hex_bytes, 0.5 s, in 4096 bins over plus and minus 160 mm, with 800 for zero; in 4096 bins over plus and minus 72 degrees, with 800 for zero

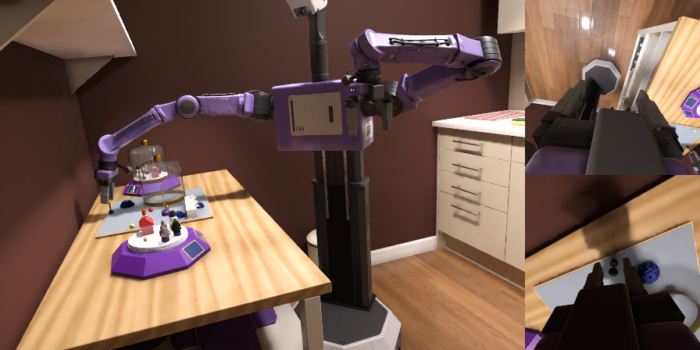R -653 386 1397, -23 97 -1, -1 0 100, 38. L 280 156 1021, 0 100 0, -96 0 -28, 94. Base. Camera 459, -3 24 97, 99 10 0

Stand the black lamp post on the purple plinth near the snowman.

7AB7FF96C7FD7FC7FE975800800800800800800000800800800
